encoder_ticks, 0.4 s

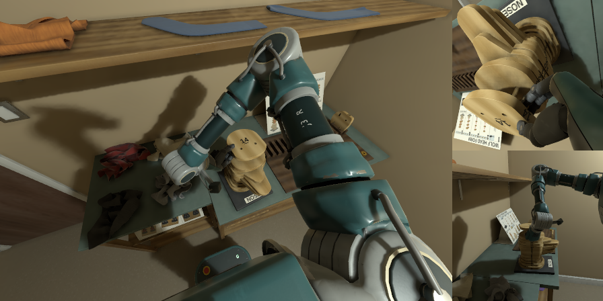R joints 104 14 -129 120 72 -104 -11, 429 -162 275, 47 -89 -1, 1 1 -100, 11, tips 14 33 124, 23 58 125, 6 58 125, -10 43 56, -22 42 51. Torso joints 808. Base. Head -20 53. Camera 123 -28 720, 56 -20 -80, -34 -94 0
3232,2210,582,3417,2864,860,1920,11,14,33,124,23,58,125,6,58,125,-10,43,56,-22,42,51,808,0,0,2048,1819,2654

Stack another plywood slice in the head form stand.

3233,2255,596,3445,2825,909,1942,0,15,50,118,22,49,122,6,50,121,-10,43,56,-21,41,51,808,0,0,2048,1820,2654
